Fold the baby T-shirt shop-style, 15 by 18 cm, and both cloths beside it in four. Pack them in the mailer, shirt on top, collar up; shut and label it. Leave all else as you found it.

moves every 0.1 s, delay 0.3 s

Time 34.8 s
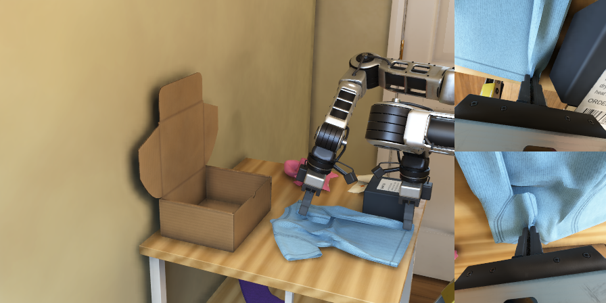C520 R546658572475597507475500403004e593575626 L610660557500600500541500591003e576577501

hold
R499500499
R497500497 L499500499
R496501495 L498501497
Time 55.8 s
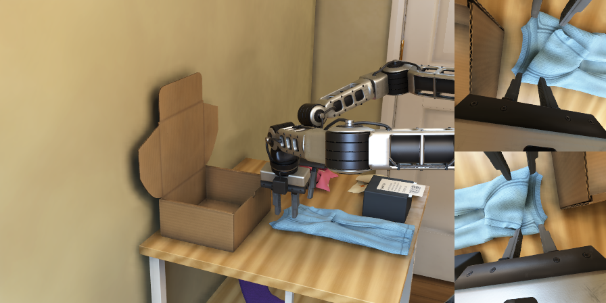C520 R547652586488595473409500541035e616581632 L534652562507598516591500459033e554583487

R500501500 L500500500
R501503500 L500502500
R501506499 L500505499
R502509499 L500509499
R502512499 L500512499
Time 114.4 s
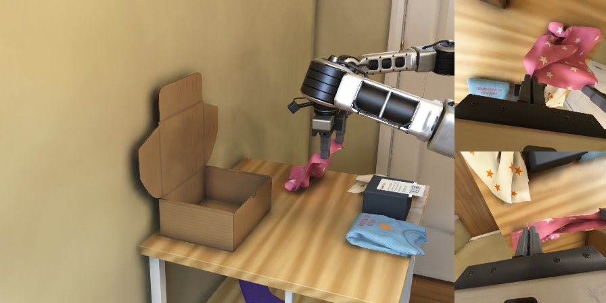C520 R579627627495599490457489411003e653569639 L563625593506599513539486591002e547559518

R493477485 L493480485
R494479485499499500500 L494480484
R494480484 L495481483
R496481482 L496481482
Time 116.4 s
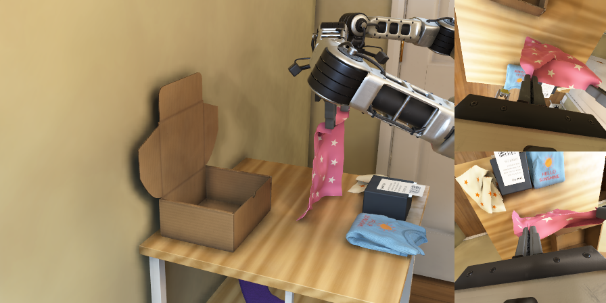C520 R575596598494599487459486410003e645552628 L559596564506599513540486590002e546549486

hold
hold
hold
hold
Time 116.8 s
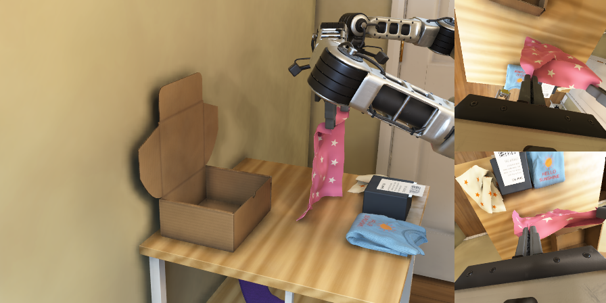C520 R575596598494599487459486410003e645552628 L559596564506599513541486590002e546549486

R501495499499500498500 L501494500499500497500
R502488499497499494500 L502488499497501494500
R503482498496498491500 L504483498496502491500
R505480497495498488500 L505480497495502488500
R507482497494498487500 L506481496494502487500
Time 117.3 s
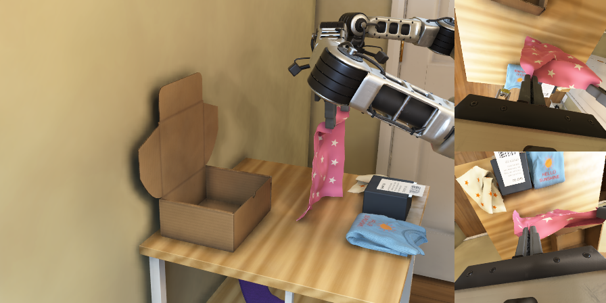C520 R575595598496599487459486410003e645552628 L559595564507599512541486590002e546549486

R508485496494498487500 L508485496494502487500
R511488495494498487500 L512488495494502487500
R514491493494498488500e494496490 L514490493494502488500
R513494494495498490500e498490491 L512494494495501490500
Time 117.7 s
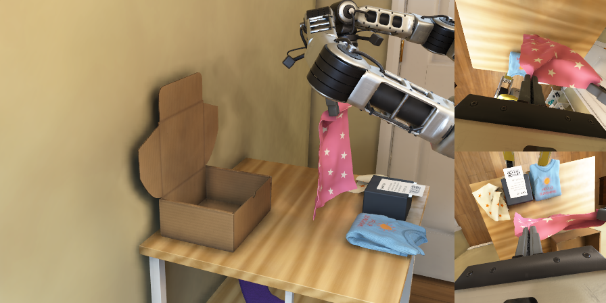C520 R577587597513597479459486410003e639551622 L561587562524597504541486590002e546548490

R510496495497499493500e501488493 L510497495497501493500
R506498497e501492497 L506498497499501496500
hold
R500500501
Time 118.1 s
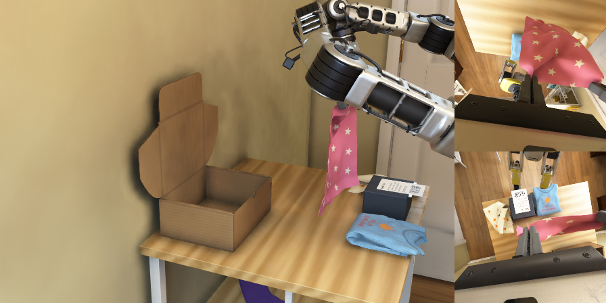C520 R582583595530591472459486410003e636549617 L567583560541591495541486590002e546549492

hold
hold
hold
hold
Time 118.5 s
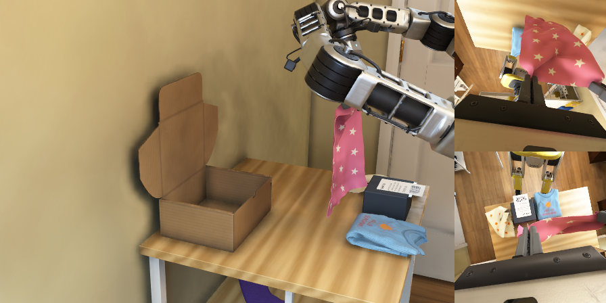C520 R584583594533590471459486410003e636547616 L568582559544590494541486590002e546549492

hold
hold
hold
hold
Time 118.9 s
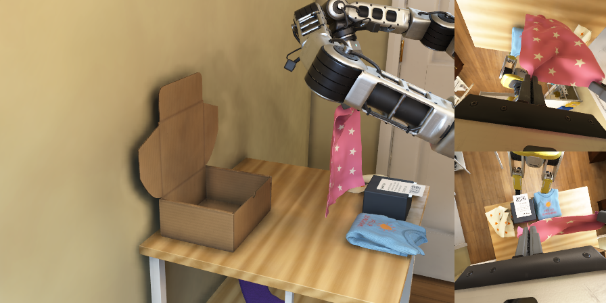C520 R584583594533590471459486410003e636547616 L568582559544590494541486590002e546549492

hold
hold
hold
hold
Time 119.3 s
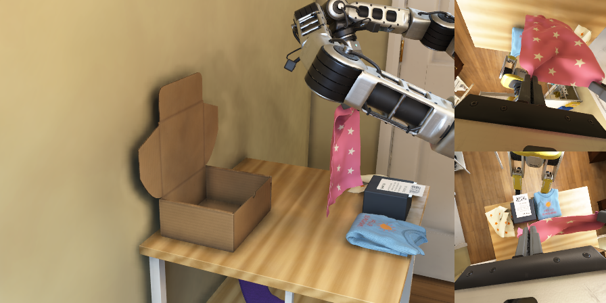C520 R584583594533590471459486410003e636547616 L568582559544590494541486590002e546549492

hold
hold
hold
hold
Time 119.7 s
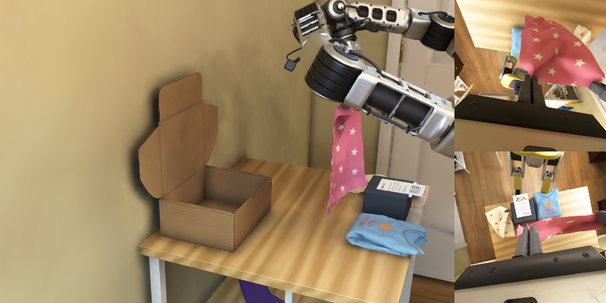C520 R584583594533590471459486410003e636547616 L568582559544590494541486590002e546549492

hold
hold
hold
R501506500 L500506500500500501500
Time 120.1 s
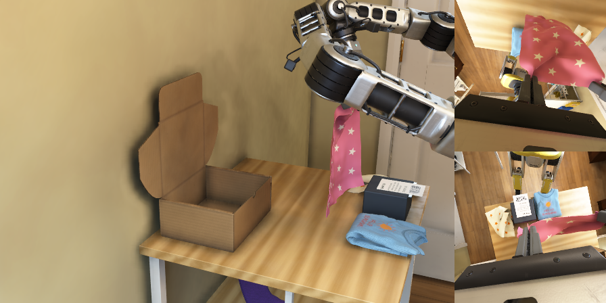C520 R584583594533590471459486410003e636547616 L568582559544590494541486590002e546549492

R501512500500500501500 L500512500501500502500
R500517500501500503500 L500518500501499502500e499502495
R499519500502500504500 L499520500502499503500
R495518502502501505500 L495518502502499505500
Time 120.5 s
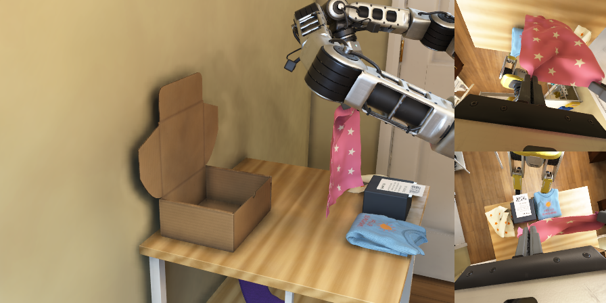C520 R584584594533590471459486410003e637547616 L568583559543590494541486590002e546549492

R489516505502501505500 L490516504502499506500
R483513508503501506500 L484513507503499506500
R479512510503501506500 L479512510503500506500
R479512509503501506500 L478512510503500506500
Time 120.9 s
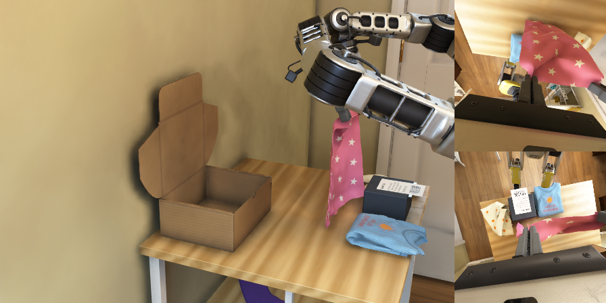C520 R583591594527592473459486410003e639549620 L567591559538592497541486590002e545551490

R480513509502501505500 L480513509503499505500
R482514508502500505500 L482514508502499505500
R484515508502500505500 L483515507502499505500
R484515507502501505500 L485516508502499504500
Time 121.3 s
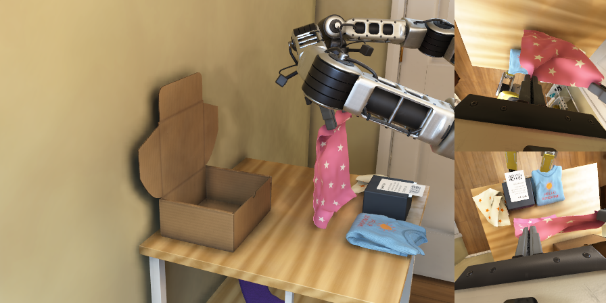C520 R575597598519595477459486410003e636552619 L559597563530595501541486590002e544553491

R484516507502501504500 L485516507502499504500e499503503
R484517507502501504500 L484516507502500504500e499503504
R485517507502500504500 L484516507502500504500e499504503
R486516507502500503500 L486517507502500503500
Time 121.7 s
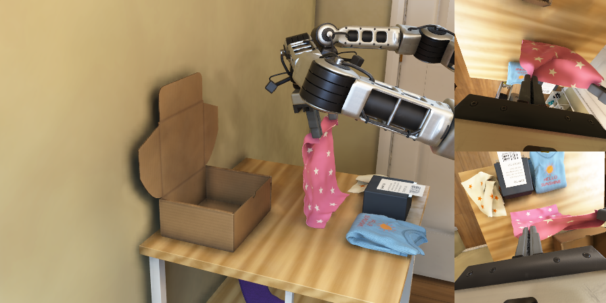C520 R567603602512597479459486410003e632556617 L551604567524597504541486590002e543555493

R485516506501500503500 L486516507501499503500
R485516506 L486516506501499502500
R486517507501501502500 L486517506501500502500
R486517506502501502500 L486517506501500502500
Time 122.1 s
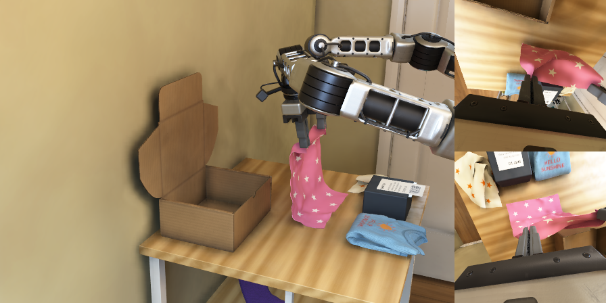C520 R561611605507598482459486410003e629561614 L545611570518598507541486590002e543557495

R487517506501500502500 L487516506501500502500
R489514505501500502500 L490514505
R492510504 L492510504501500501500
L496505502
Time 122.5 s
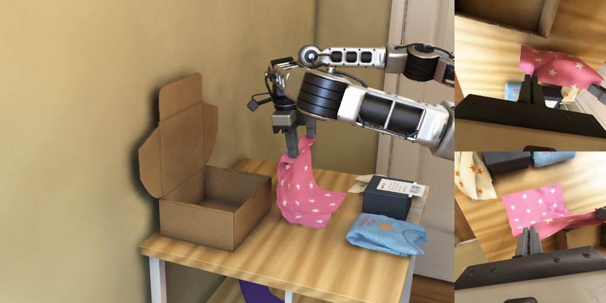C520 R554618607504598483459486410003e624567608 L538618572515598508541486590002e542560497

R499501500
hold
hold
hold
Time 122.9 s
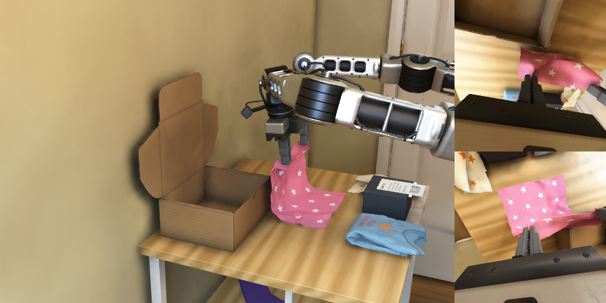C520 R551623609502599484459486410003e620572602 L535623574514599509541486590002e541563499

R502503501 L503503501500500501500
R505507502500500501500 L505507501
R508511502501500501500 L508512502500500501500
R510514502501500501500 L510514502500500502500
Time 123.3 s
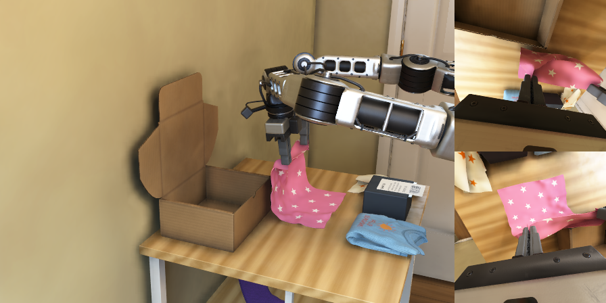C520 R551623609502599484459486410003e620572601 L535623574514599509541486590002e541563499

R511515501501500501500e515494523 L512515501500500502500e501499502
R512515501501500502500 L512515501500500502500e500500501
R513514500502500502500 L512514500500499502500e500501501
R513514499 L513515498500499502500e499504499
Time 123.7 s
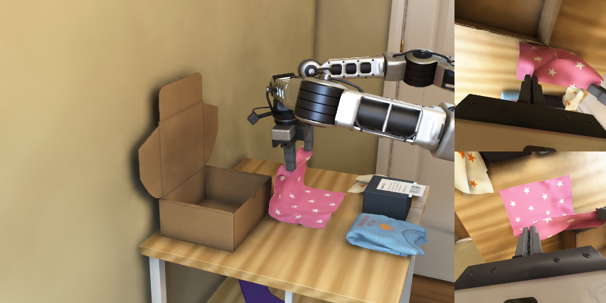C520 R555628610501599485459487410003e625570612 L539628575511599509541487590002e541564499

R514513498501501501500 L513513498500500502500e499504499
R514513498502501501500 L514513497500500502500e500501501
R514513498502500501500 L514513497499500502500
R514513497 L513513497500500502500
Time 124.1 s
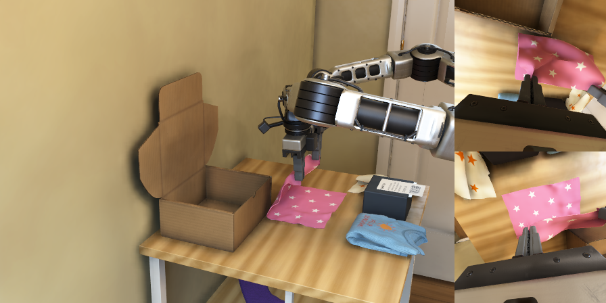C520 R560635609499599488459488409003e631568620 L545635575508599509541489591002e541564500

R513513496501500501500 L513514496500500502500
R512514496502500501500 L512514496
R511514497502500500500 L511514496499500501500
R511515497502500499500 L511516497498500501500
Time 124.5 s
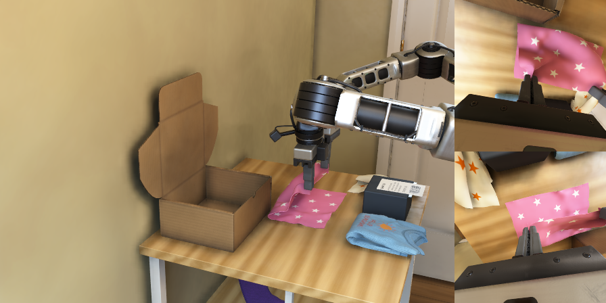C520 R566641608497599490459490409003e636568626 L550641573505600508541490591002e541565500

R511517497502500499500 L510517496498500501500
R510518497502500499500 L509517496498500501500
R508517497502500499500 L508517497498500501500
R507517497502500499500 L508517497498500501500
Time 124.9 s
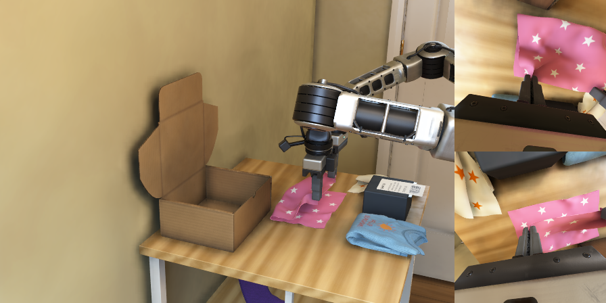C520 R571647607497600494459493409003e639568628 L555647572503600506541493591002e541567502

R507518497502500499500 L506518497498500501500
R505518498503500499500 L505518498497500501500e502503512
R503515499 L503514499e502503511
R502510500502500499500 L502510499498500501500
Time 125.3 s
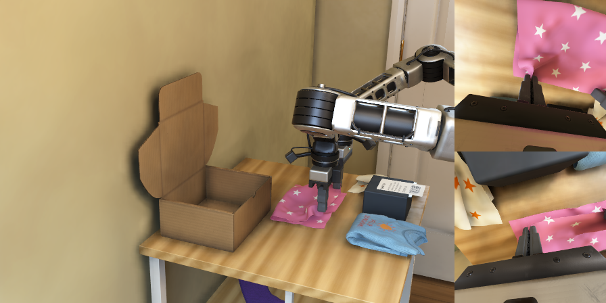C520 R575655605499600497458496409003e639570628 L559655570502600503541496591002e541570505

R501506500
hold
hold
L500500500
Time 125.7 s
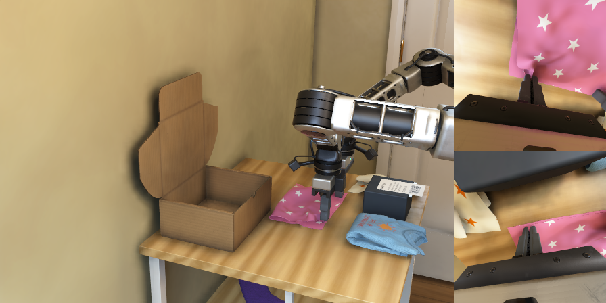C520 R576661605500600500458500409003e637573627 L560661570500600500541500591002e542572509

R500500500500500500510 L500500500500500500510
R501501500500500500505 L499501500500500500505
R502502500 L499502499500500500508
R502502502500500500508 L499502497
R502501504500500500517 L499501496500500500508
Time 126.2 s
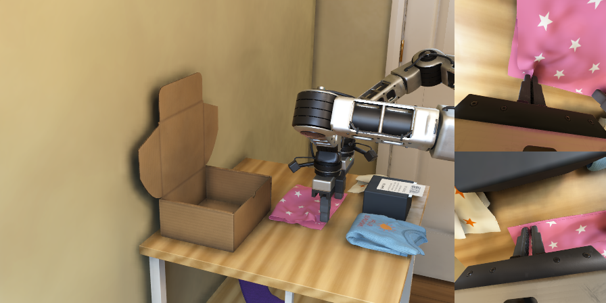C520 R576661605500600500458500409013e637573627 L560661570500600500541500591005e542572509

R502500504 L498501496
R502500504500499500509 L497501495500500500508
R502500505 L497501494
R502501506500500500509 L498501494500500500509
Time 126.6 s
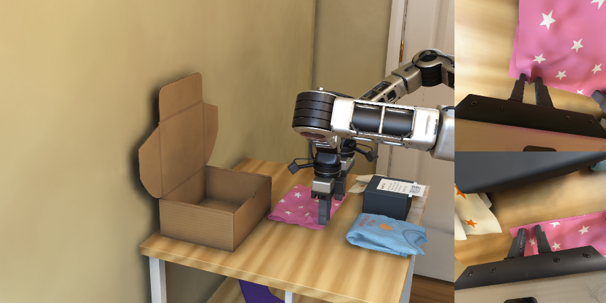C520 R577662606500600500458500409022e637573628 L560661569500600500541500591021e541572508

R502501506 L498501495
R503500505500500500508 L498501496500500500508
R503500504 L498500496
R502499504 L498499496
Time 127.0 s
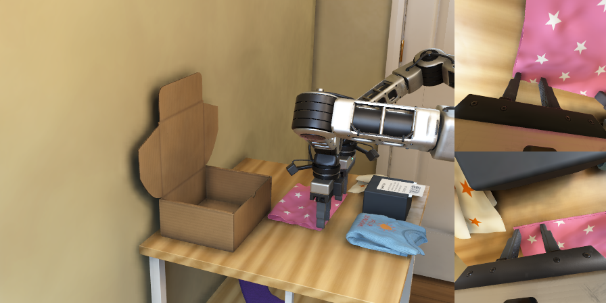C520 R578662608500600500459500409040e639573629 L559661567500600500541500591038e541572506

R501494503 L498494498
R502487502500501500497 L498487499499500500497
R503482502 L499483500
R504479502500502500500e506484502 L499483501
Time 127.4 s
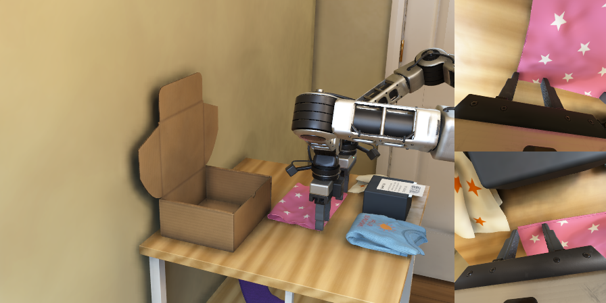C520 R579662610500600500459500409048e640573630 L558661565500600500541499591046e540572504

R506478504500504500500 L499485503
R510478506500505499500 L499487506
R513477508500506499500 L499488509
R516476510500506500496 L500489511500500500497e503491509
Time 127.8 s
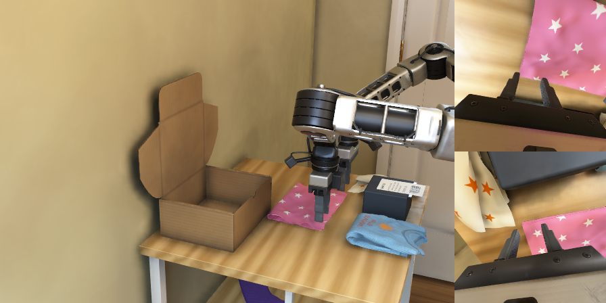C520 R580654611499600500457500410045e642568631 L557655565500600500541500591043e541569502

R519475511500506500500 L500490514e503493511
R520475512500506500500 L500491516
R517479511500504500500 L501495513
R513484508500503500500 L501497509
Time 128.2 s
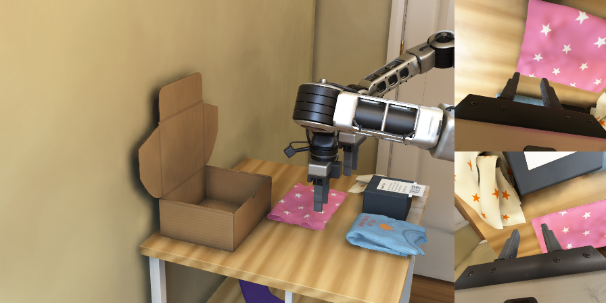C520 R586644614500600500450500414042e649561634 L557650568500600500541500591042e541566504

R507491504 L500498505
L500499502
R500500500
hold
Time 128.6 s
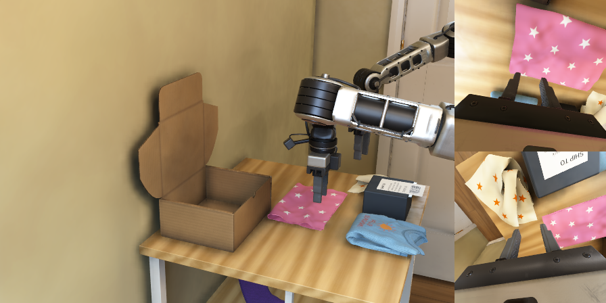C520 R593635619499600500444500417041e659555638 L557647574500600499541500591040e542566509

R501500500 L500500501
R507498501500501500500 L501500508
R515496503 L503501516
R524494504499502500500 L505501524
R530493505499503499500e528491506 L506501530
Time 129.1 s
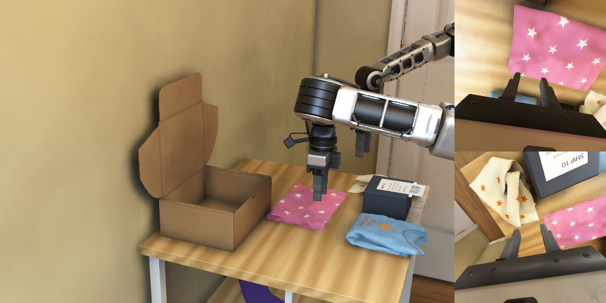C520 R594634619500600500444500417041e660555638 L557646574500600500541500591040e543566509

R530493505500503499500 L506501531
R528494504500503500500 L506501530501500500497
R526495503500503500500 L506502529
R524496502500503500500 L505502528e514503527
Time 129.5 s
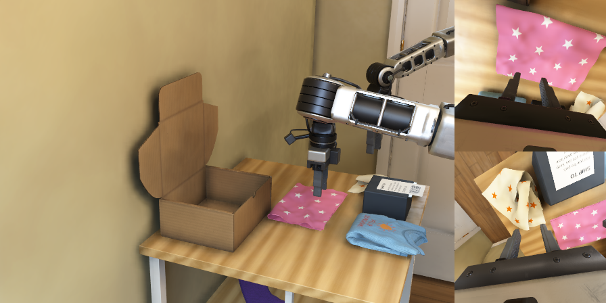C520 R604631621500600500441500419041e669552640 L559647584500600499541500591040e545567518

R522498501500503499500 L505504527e515504526
R520500500500503499500 L505505527e514510523
R518500500 L505509526e515513523
R517500500500502500500e519506503 L505513525
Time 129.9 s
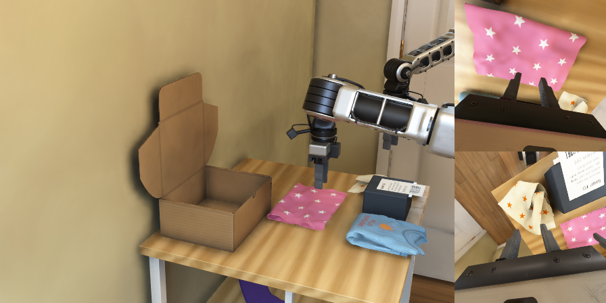C520 R615629622499600500437499422041e681551642 L561648597501600500541500591037e550570530

R515500500500503500500 L504514521
R511500499 L504514517
R507500499500501500500 L502514511
R505500499 L502513505
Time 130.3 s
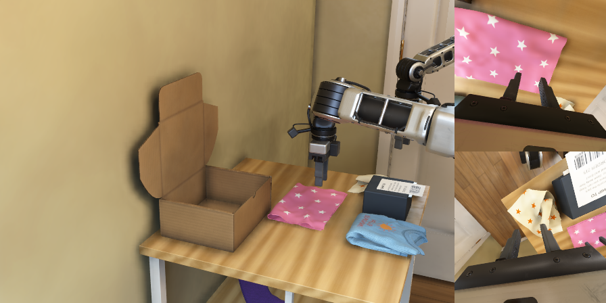C520 R624629622500600500435500424041e689552643 L563651609501600500541500591037e557575541

R503500499 L501512503
R502500499 L501512502
L500510501
L499507500
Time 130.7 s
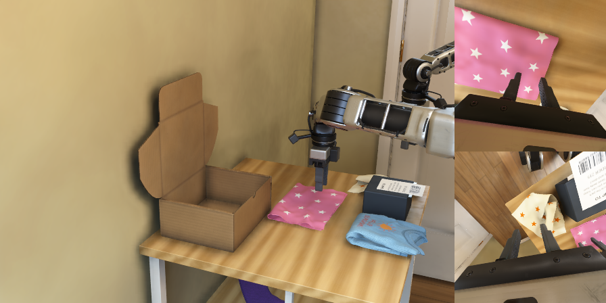C520 R627629622499600500433499426041e693553643 L565658614501600500541500591037e562581545

R500500499
L500502500500500500497
L500502500500500500496
L500502499500500500509
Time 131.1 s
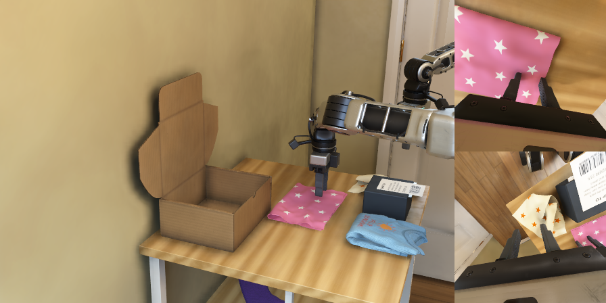C520 R628629622499600500433500426041e694553643 L565662614500600500541500591037e563584546

hold
hold
hold
L500502499499500500495
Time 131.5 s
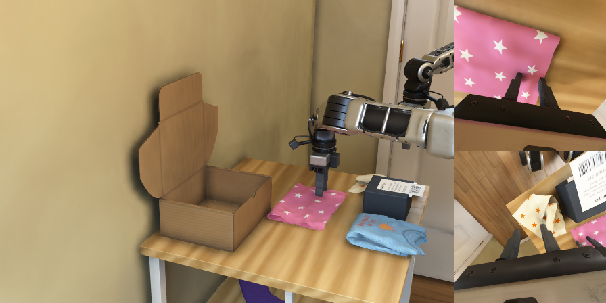C520 R628629622499600500433500426041e694553643 L565662615500600501541499591036e563584546

L499502498499500500490
L499502497
L499502497499500500497
L499502497
L499502497500500500497
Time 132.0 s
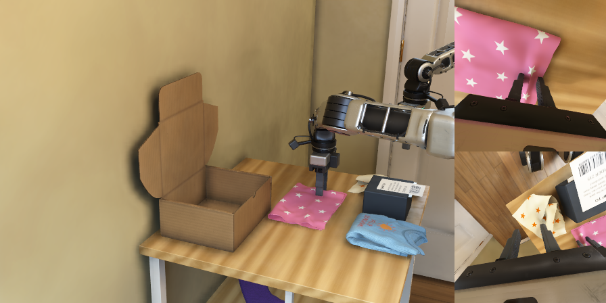C520 R628629622499600500433500426041e694553643 L565662614500600500541499591026e563584546

L498502497
L498502497499500500497
L499502497
L499502497499500500496
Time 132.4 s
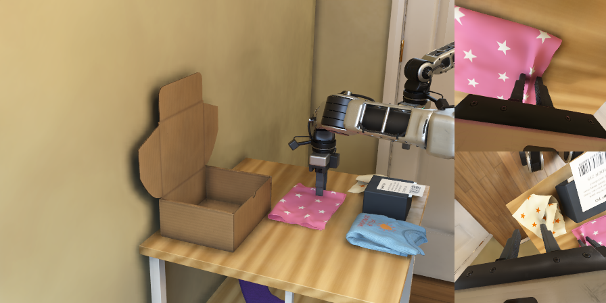C520 R628629622499600500433500426041e694553643 L565662614500600501541499591021e562583545

L499502497
L499502497500500500496
L499502497
L499502496499500501497
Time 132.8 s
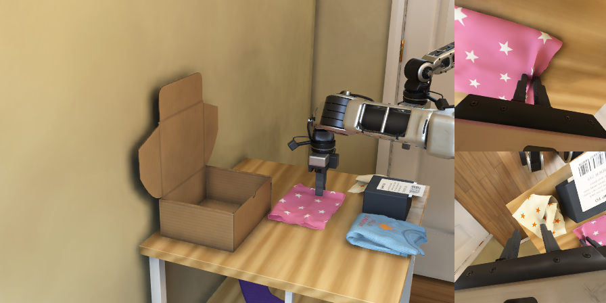C520 R628629622499600500433500426041e694553643 L564662613500600500541500591014e561583545

L499502496
L499502497499500500495
L498502497
hold
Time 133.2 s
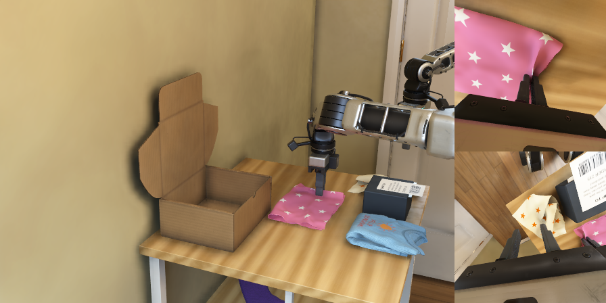C520 R628629621499600500433500426041e694553643 L564662612500600500541500591006e561583544

L499502498500500500500
hold
hold
hold
